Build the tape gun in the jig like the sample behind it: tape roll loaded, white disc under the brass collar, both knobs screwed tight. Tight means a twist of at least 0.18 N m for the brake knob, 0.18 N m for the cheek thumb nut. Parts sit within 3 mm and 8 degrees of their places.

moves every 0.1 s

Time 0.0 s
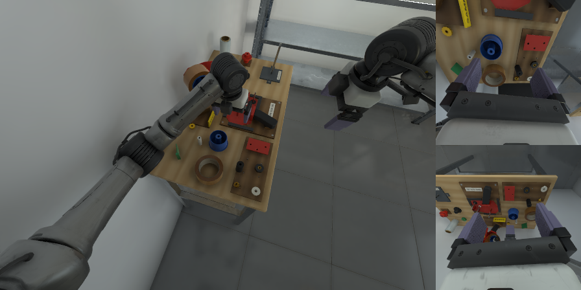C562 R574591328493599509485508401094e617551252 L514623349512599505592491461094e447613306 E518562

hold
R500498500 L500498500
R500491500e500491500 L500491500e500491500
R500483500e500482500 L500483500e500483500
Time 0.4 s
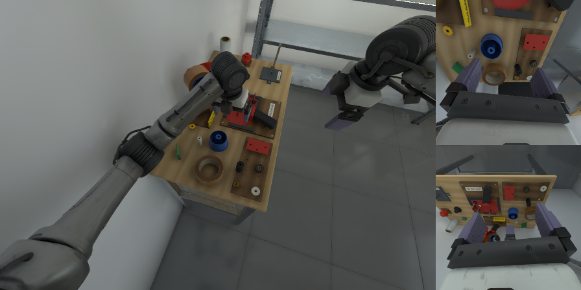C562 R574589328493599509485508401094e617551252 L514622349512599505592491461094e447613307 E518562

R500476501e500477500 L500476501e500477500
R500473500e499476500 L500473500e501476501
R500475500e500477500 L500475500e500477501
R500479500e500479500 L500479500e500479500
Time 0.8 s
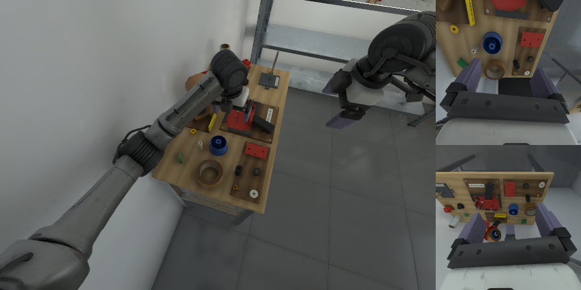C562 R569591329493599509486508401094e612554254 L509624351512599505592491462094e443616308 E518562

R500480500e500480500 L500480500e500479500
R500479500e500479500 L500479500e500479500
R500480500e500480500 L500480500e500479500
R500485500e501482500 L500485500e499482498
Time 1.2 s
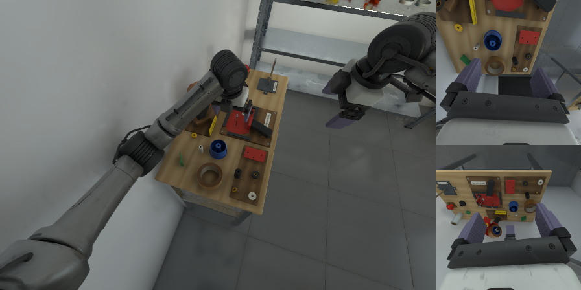C562 R571589326493599509485508402094e613551250 L511621348512599505591491461094e444613306 E518562

R500493500e501489500 L500493500e499490498
hold
hold
hold
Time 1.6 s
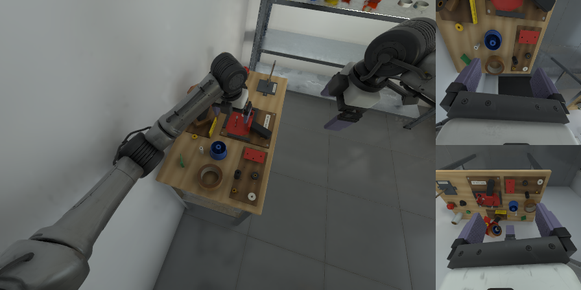C561 R573593323493599509485508401094e616553248 L513625345512599505592491461094e447615302 E518562

hold
hold
B500500496
B500499488
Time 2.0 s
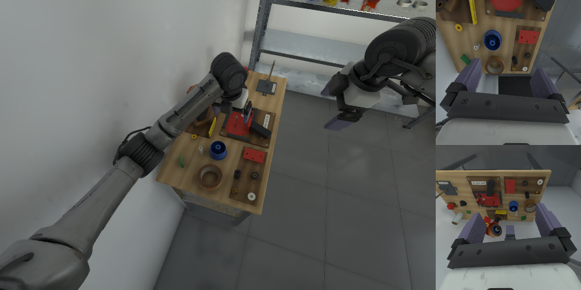C561 R574593323493599509485508402094e616553248 L514625345512599505591491460094e447615302 E518562

B500497478
B500496469
B500496460
B500495451
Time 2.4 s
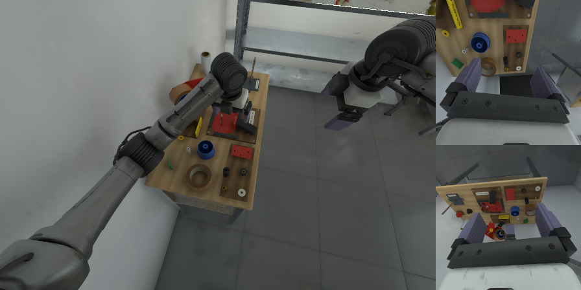C562 R575592322493599510482508402094e615553248 L516625346512599505591491459094e446615304 E518562

B501494444
B501493437
B501492431
B502491426
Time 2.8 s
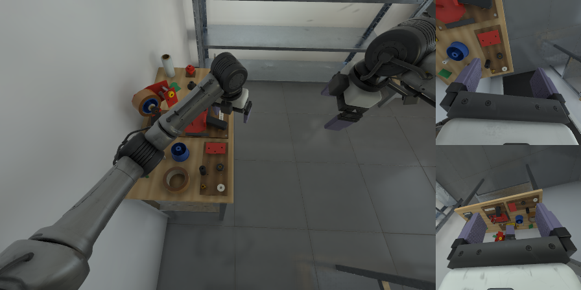C561 R578592321493599510481508402094e615553247 L519625345512599504590491457094e447615304 E518562

B503491423
B503491420
B503491418
B504491418
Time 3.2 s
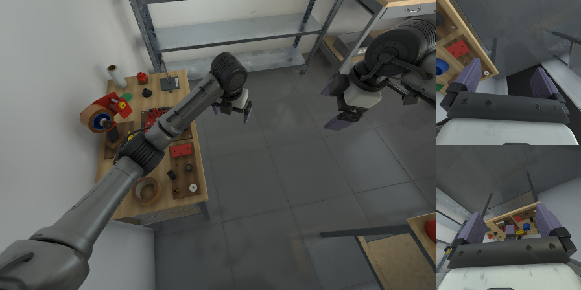C561 R577591323493599510482508402094e616551250 L518623347512599504590491458094e446613305 E518562

B505491418
B506492420
B506493423
B505493427
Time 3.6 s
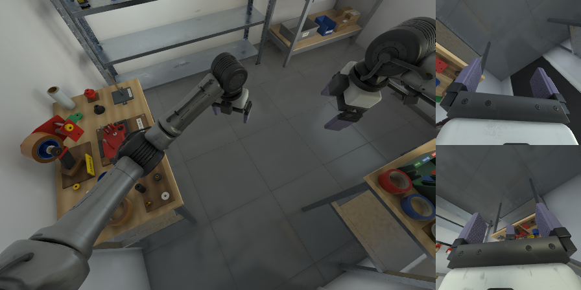C561 R574592323493599510483508402094e614553250 L515625346512599505591491459094e444615303 E518562

B505494431
B505495437
B505496444
B504497451
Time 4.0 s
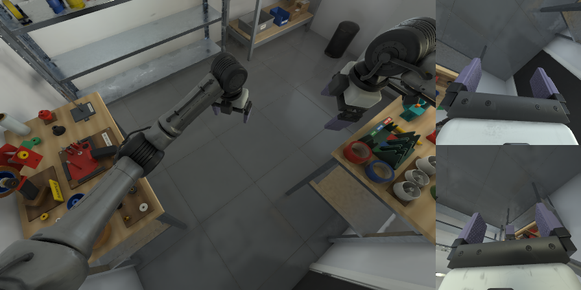C562 R577597323493599510484508402094e617558249 L517629346512599505591491460094e448620303 E518562

B503497459
B503498469
B502499478
B501499487
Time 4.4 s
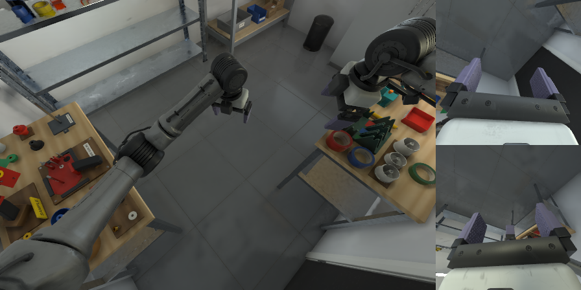C562 R575595328493599510485508402094e617555252 L515627350512599505591491461094e447617307 E518562

hold
hold
hold
hold
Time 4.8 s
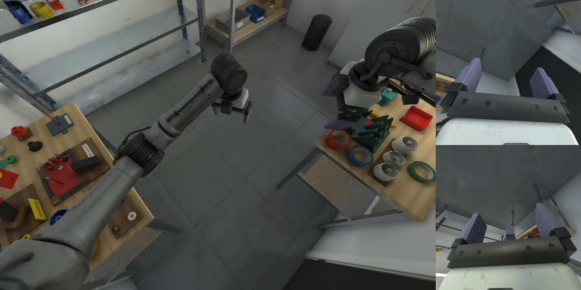C562 R574595328493599509485508401094e617555252 L514627350512599505592491461094e447617307 E518562

hold
E505500
E522498
E551495
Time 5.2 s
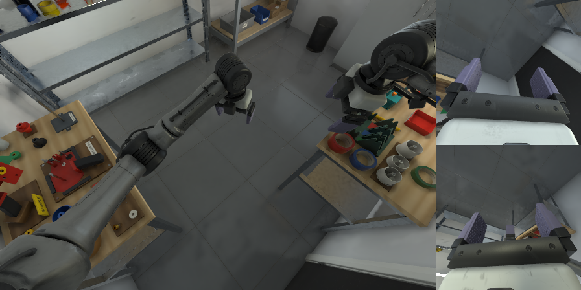C562 R576595326493599510483508402094e617555250 L517627350512599505591491459094e449617309 E520561

E585491
E616488
E638485
E649484
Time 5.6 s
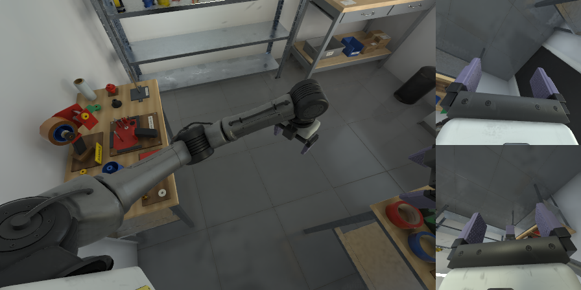C559 R604593284498599511444508418094e610553197 L559625329513599499566491425094e481615320 E548558

E648484
E634486
E610489
E576492
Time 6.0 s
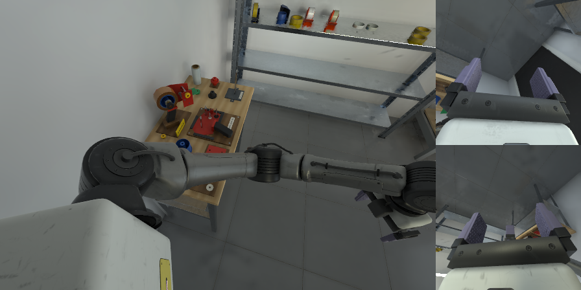C555 R617595217504599511408508463094e574556141 L605628279510599492513491401094e534618315 E580555

hold
hold
hold
hold
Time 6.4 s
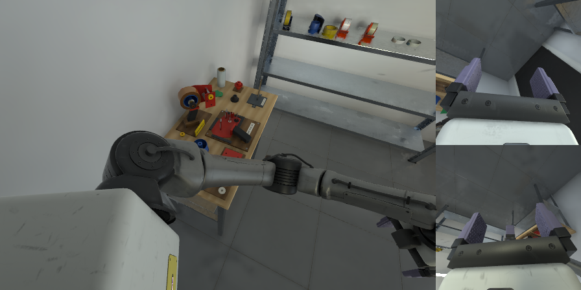C554 R613594199506599510403508475094e560554130 L610626262509599491500491400094e545617307 E586554

hold
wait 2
L500500504500503499460
L499500509500507498460e498497515
L498500511499508498460e497495519
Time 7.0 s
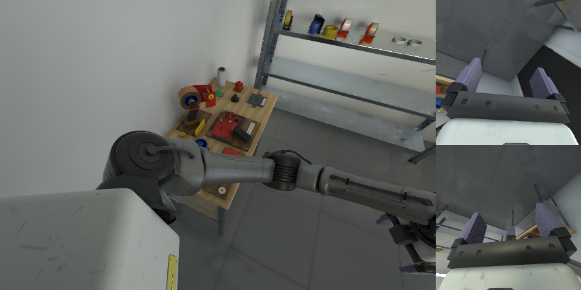C554 R612595200506599510403508477094e558555133 L610627267510599490491491401089e545617313 E586554

L498500511499508497500e496496519
L498500511499509497460e496494521
L498500513499509497460e496491525
L498499516499510497466e495489527
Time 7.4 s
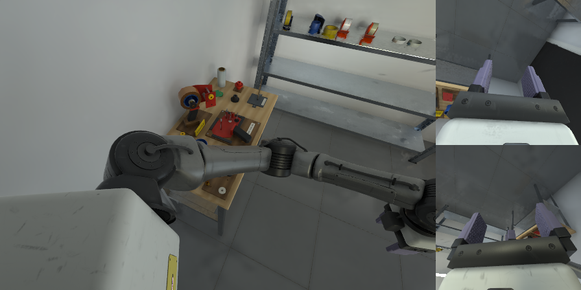C554 R612595200506599510403508477094e558555133 L609627272513598487478490403053e544614322 E586554

L497500517499511496500e493489528
L495501521499512496500e489489531
L494500525499514495500e486489534
L492501531500515494500e481493535
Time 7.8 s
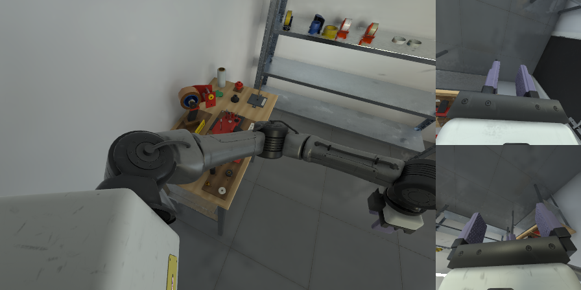C554 R612595200506599510403508477094e558555133 L607628281517597483459492409033e539610335 E586554

L490502535500514493500
L489502533500511493500
L490502530501509494500
L490501527501506495500e479489529
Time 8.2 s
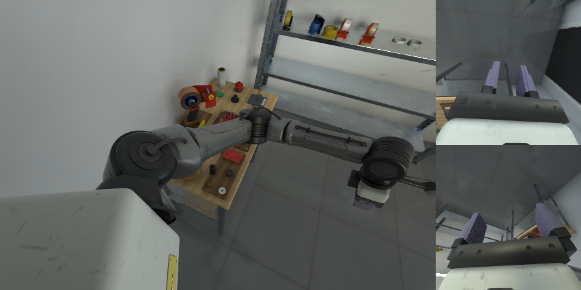C554 R613594199506599510403508475094e560555130 L602628293524595481446497416033e528608345 E586554

L490501526501504495500e479474535
L487502531502502494500e474469538
L483504537502499492500e467472537
L478505541503496491500e458481535
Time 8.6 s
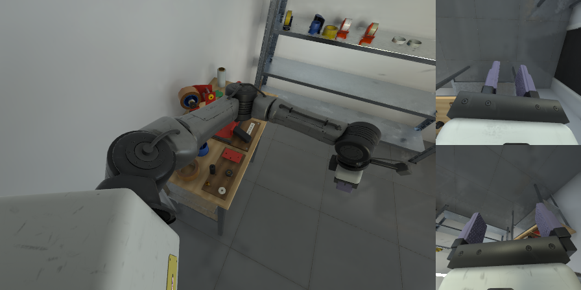C554 R613594199506599510403508475094e560554130 L595628307534593484446505416033e516597360 E586554

L474505544504493490500
L472506544505489490500
L472506541504486490500
L473505537504485490500
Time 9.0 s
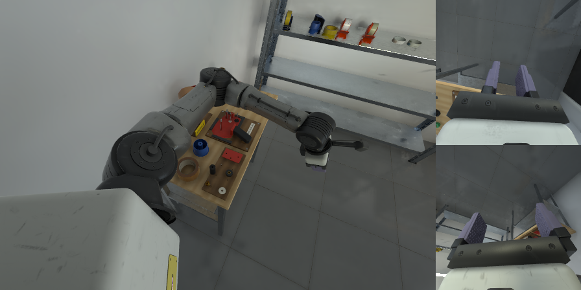C554 R613594199506599510403508475094e560554130 L583631325549587497463518409033e496592372 E586554

L474505533504484491500
L475505530504484491500
L475505528503484492500
L475505526503484493500
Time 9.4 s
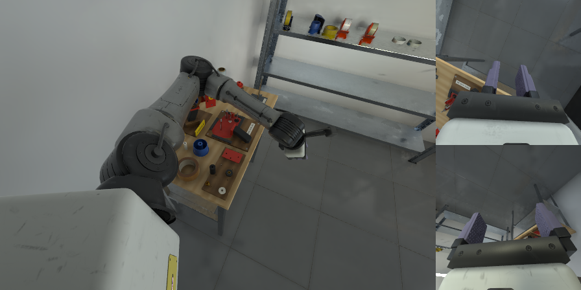C554 R612595200506599510403508477094e558556133 L573634340558580514486527405033e483587381 E586554

L477504522503485493500
L486503513502491496500
L495501505500497499500
hold
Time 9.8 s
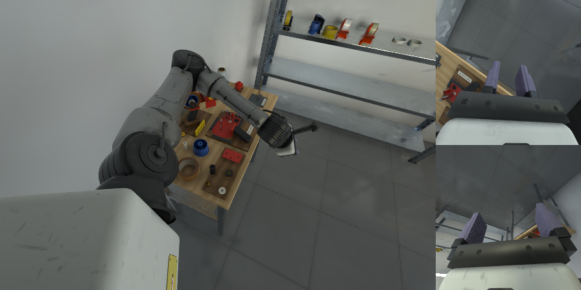C554 R612595200506599510403508477094e558556133 L568635345561577522498529404033e476583383 E586554

hold
L490503509501493497500
L479505518502486495500
L473505521502484494500
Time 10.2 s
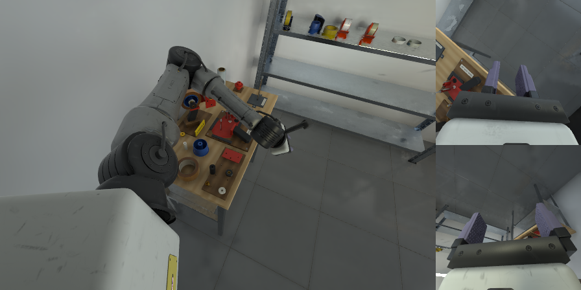C554 R612595200506599510403508477094e558555133 L563636350561573531512530405033e473581383 E586554

L473505521502484493500
L472506521502483493500
L471506520502483494500
L470506520502483494500
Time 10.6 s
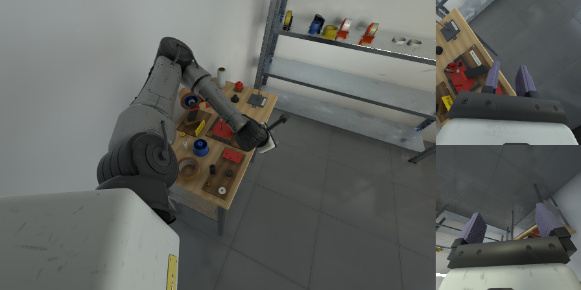C554 R612595200506599510403508477094e558556133 L551639359558566547537530412033e467575384 E586554

L468506520502482494500
L467507520501482494500
L466507519501482494500
L464507519501482494500
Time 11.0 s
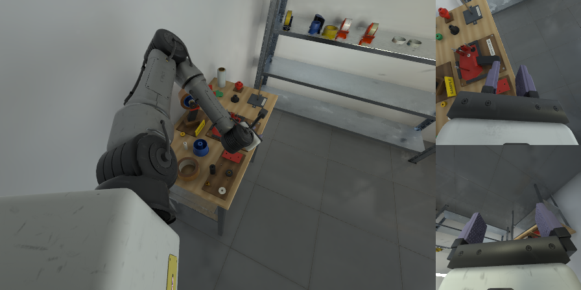C554 R612595200506599510403508477094e558556133 L536641367549560563561527426033e462570384 E586554

L462508518500482494500
L460509519500483494500
L458510519500483494500
L455510518499483494500
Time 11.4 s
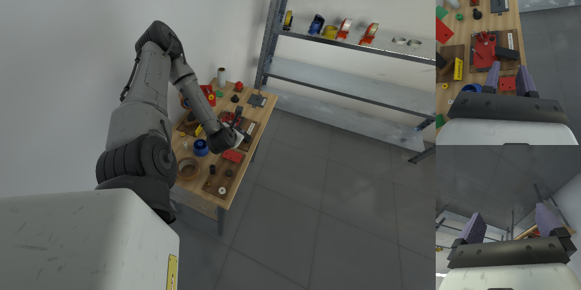C554 R613594199506599510403508475094e560555130 L517644371536556574581520446033e457564379 E586554

L453510517499483494500
L452511516499485495500
L451512516498486495500
L449512516497488495500
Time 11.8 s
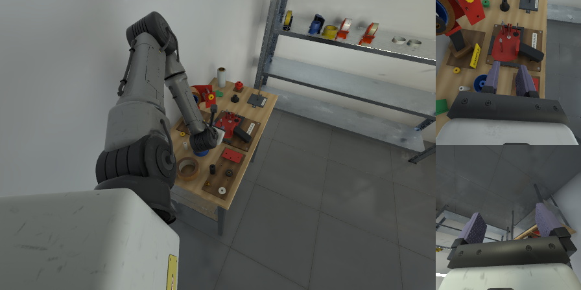C554 R612595200506599510403508477094e558556133 L498650382525556579592512462033e456559383 E586554

L448512515497490496500
L449513513496492497500
L453513511496494497500e494492498
L458510509496496497500
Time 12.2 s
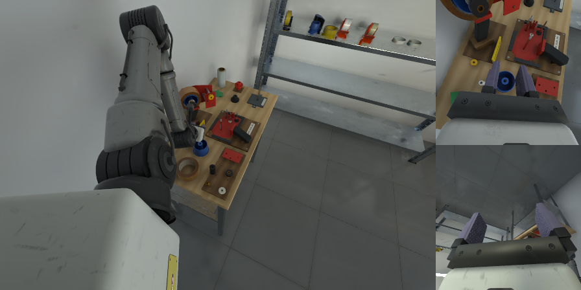C554 R613594199506599510403508475094e560555130 L474654383518559579596505474033e452553377 E586554

L464509507497497498500
L469508506497499499500
L473508505497500499500
L474506505497500499500
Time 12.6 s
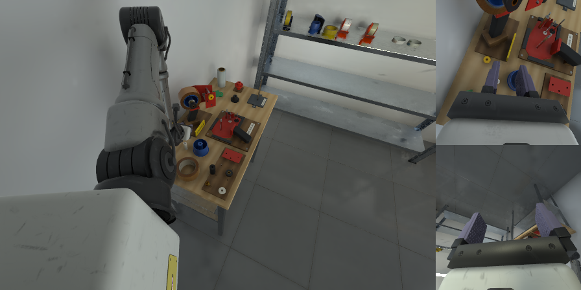C554 R612595200506599510403508477094e558556133 L463659390520562576596502473033e453553381 E586554

L478506504497501499500
L487503502
hold
L500500500
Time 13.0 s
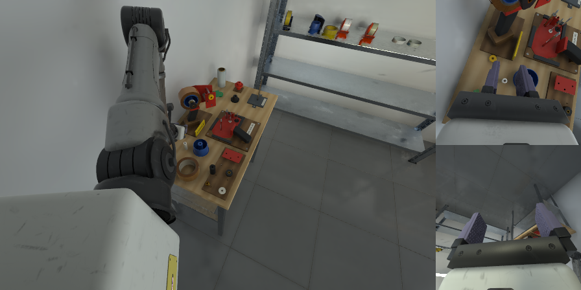C554 R612595200506599510403508477094e558556133 L459660391521563575596500472033e453553381 E586554

hold
L500502500
L501513499
L503526498
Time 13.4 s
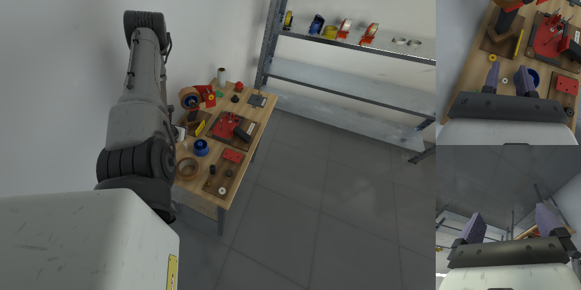C554 R613594199506599510403508475094e560555130 L457663386520563575597500474033e452554377 E586554

L503535498
L501537498
L499530498
L499519499
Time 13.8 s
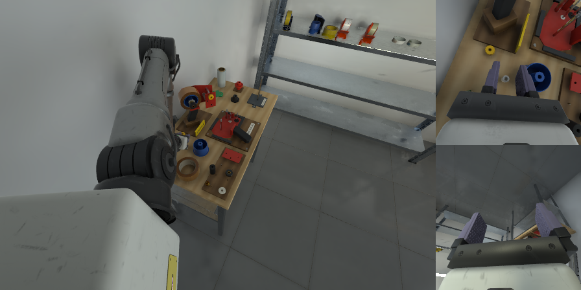C554 R612595200506599510403508477094e558556133 L459677390521563575596500472033e457571384 E586554

L500508500
hold
L500500500
hold
L500501500
L501506500
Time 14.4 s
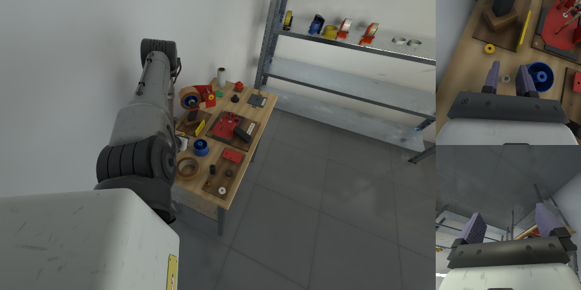C554 R612595200506599510403508477094e558556133 L459679390521563575596500472033e458573384 E586554

L501512500500500499500
L501515500
L500514499
L500511500
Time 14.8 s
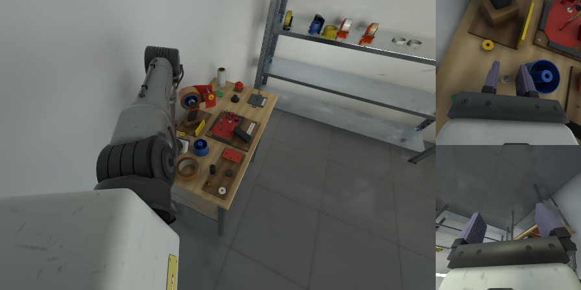C554 R612595200506599510403508477094e558556133 L460684390522563575596499472033e459579383 E586554

L500508500
L500504500
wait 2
L500500500500500500468
hold
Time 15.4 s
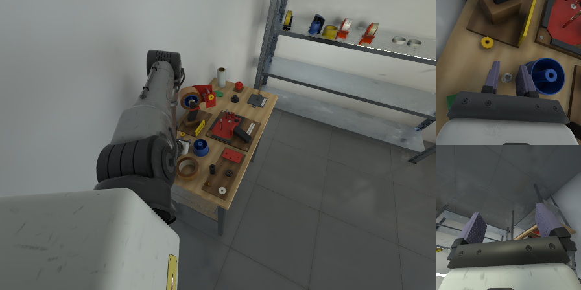C554 R612595200506599510403508477094e558556133 L460686390522563575596500472033e459581383 E586554

hold
hold
hold
hold
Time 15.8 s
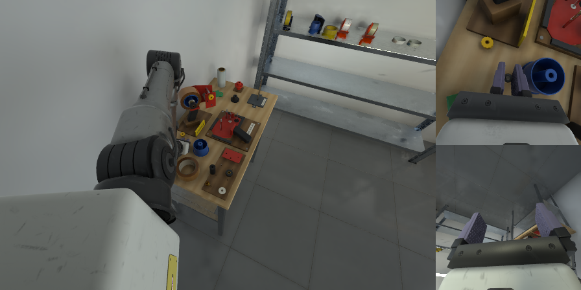C554 R612595200506599510403508477094e558556133 L460686390522563575596500472015e459581383 E586554

hold
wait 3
L501485502500497500500
L504470506500494500500
L513464519500491500500
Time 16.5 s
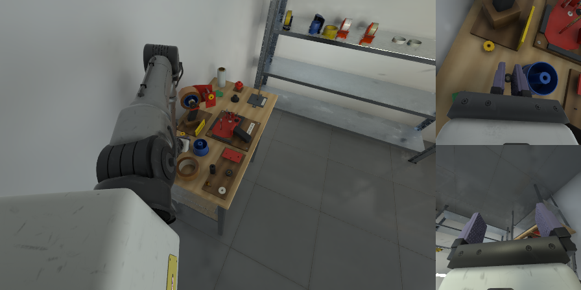C554 R612595200506599510403508477094e558556133 L460680391519563575597500476015e458574384 E586554

L522467529500490500500
L530473535500490500500
L534479537500491500500e492476497
L538484537500492500500e494487498
